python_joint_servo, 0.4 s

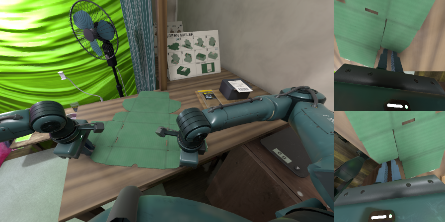R joints 77 43 -89 137 70 -97 25, 313 -143 18, 14 -9 -99, 92 -37 16, 12. L joints 91 52 -101 118 77 -76 -37, 428 191 18, 17 -3 -98, -95 26 -17, 12. Torso joints 339. Base. Head -14 41. Camera 111 -21 434, 73 -19 -66, -25 -97 0
right.servo_j([1.338, 0.752, -1.553, 2.392, 1.217, -1.694, 0.440])
right.gripper.move(0.012)
left.servo_j([1.582, 0.906, -1.756, 2.065, 1.340, -1.320, -0.643])
left.gripper.move(0.012)
torso.move(0.339)
base.move(0.000, 0.000, 0.000)
head.move(-0.251, 0.722)

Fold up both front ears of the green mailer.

right.servo_j([1.381, 0.724, -1.455, 2.294, 1.425, -1.679, 0.356])
left.servo_j([1.628, 0.810, -1.710, 1.980, 1.530, -1.437, -0.682])
torso.move(0.340)
